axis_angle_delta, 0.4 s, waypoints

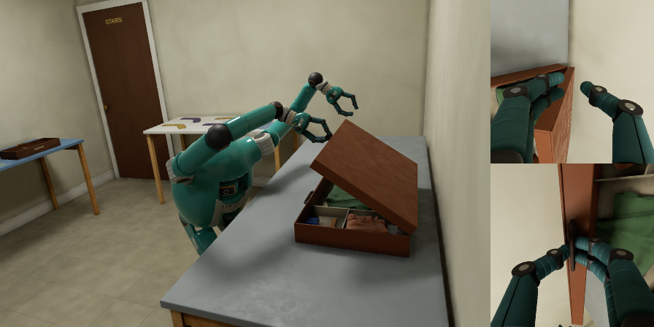R 524 230 1125, 73 50 -47, -41 -24 -88, 0, tips 0 -8 144, 12 10 146, -12 9 146. L 382 586 1148, 66 36 -66, 58 31 75, 21, tips 0 19 145, 12 -19 147, -12 -18 147. Base. Camera 1458 -863 1506, -77 55 -31, 61 79 -10

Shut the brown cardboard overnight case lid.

right position: -2.5 -1.8 -4.5; rotation: 0.55 -0.83 -0.08 4.4; gripper: 0.0; thumb: 0.0 2.0 -1.2; index: 0.0 -1.6 -0.8; middle: 0.0 -1.8 -0.9
left position: 0.0 -0.1 0.0; rotation: 0.86 0.29 0.41 0.1; gripper: 2.1; thumb: 0.0 0.0 0.0; index: 0.0 0.0 0.0; middle: 0.0 0.0 0.0
base: 0.0 0.0 0.0
